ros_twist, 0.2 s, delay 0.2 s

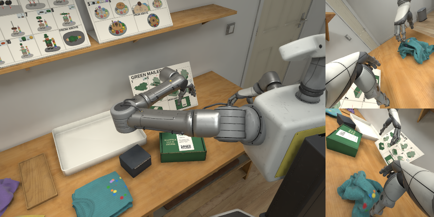R 477 -98 967, 0 0 -100, 62 79 0, 104, tips 9 -10 133, 25 113 135, 6 113 136, -12 113 131. L 593 184 1017, 4 -8 -100, -47 88 -9, 99, tips 9 6 134, 25 -109 135, 6 -109 136, -11 -109 131. Base. Camera -381 579 1780, 76 -20 -62, -26 -96 -2

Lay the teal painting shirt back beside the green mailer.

right_twist: {linear: {x: 0.029, y: -0.153, z: 0.106}, angular: {x: -0.03, y: 0.03, z: -0.26}}
right_gripper: {position: 0.104}
right_thumb: {thumb_x: 0.000, thumb_y: 0.000, thumb_z: 0.000}
right_index: {index_x: 0.000, index_y: 0.000, index_z: 0.000}
right_middle: {middle_x: 0.000, middle_y: 0.000, middle_z: 0.000}
right_ring: {ring_x: 0.000, ring_y: 0.000, ring_z: 0.000}
left_twist: {linear: {x: 0.000, y: -0.002, z: 0.001}, angular: {x: 0.00, y: 0.00, z: 0.00}}
left_gripper: {position: 0.099}
left_thumb: {thumb_x: 0.000, thumb_y: 0.000, thumb_z: 0.000}
left_index: {index_x: 0.000, index_y: 0.000, index_z: 0.000}
left_middle: {middle_x: 0.000, middle_y: 0.000, middle_z: 0.000}
left_ring: {ring_x: 0.000, ring_y: 0.000, ring_z: 0.000}
cmd_vel: {linear: {x: 0.000, y: 0.000}, angular: {z: 0.00}}
